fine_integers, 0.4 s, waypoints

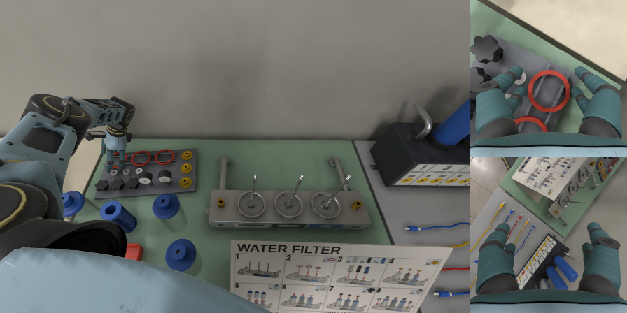R 375 -435 1255, 12 47 -88, 34 81 48, 112, tips 19 -66 131, 19 66 131, -19 66 131, -19 -66 131. L 347 640 837, -41 29 -87, 59 81 0, 77, tips 19 46 131, 19 -46 131, -19 -46 131, -19 46 131. Base. Head 25 54. Camera 119 31 1499, 53 25 -81, 42 -91 0
37459,-43452,125453,5704,29598,7707,11170,1859,-6586,13115,1857,6572,13121,-1857,6572,13120,-1857,-6572,13121,34710,64030,83724,-8101,-25075,-2169,7654,1857,4649,13127,1857,-4625,13104,-1857,-4625,13104,-1857,4629,13119,0,0,0,4338,9460

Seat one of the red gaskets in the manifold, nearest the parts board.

37469,-43433,125445,5705,29602,7706,11170,1859,-6583,13116,1857,6567,13123,-1857,6567,13123,-1857,-6567,13123,34719,64015,83683,-8107,-25073,-2168,5597,1857,3676,13127,1857,-3107,13104,-1857,-3159,13102,-1857,3183,13116,5,3,0,4333,9458
